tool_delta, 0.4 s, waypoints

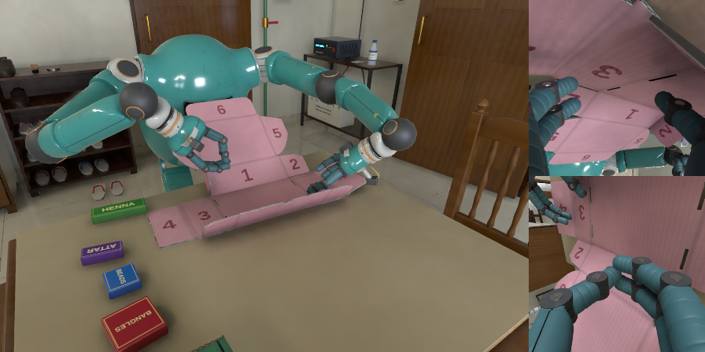R -96 348 746, 62 70 34, -59 71 -39, 0, tips 0 -4 144, 12 4 146, -12 4 147. L 140 428 807, -65 66 36, -42 9 -91, 75, tips 0 47 146, 12 -46 147, -12 -44 147. Base. Camera 475, 0 46 89, 100 0 0

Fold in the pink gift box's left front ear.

R536522476503505473500t500500500i500500500m500499500 L451498463500500500472t500488500i500518500m500519500 B500500500
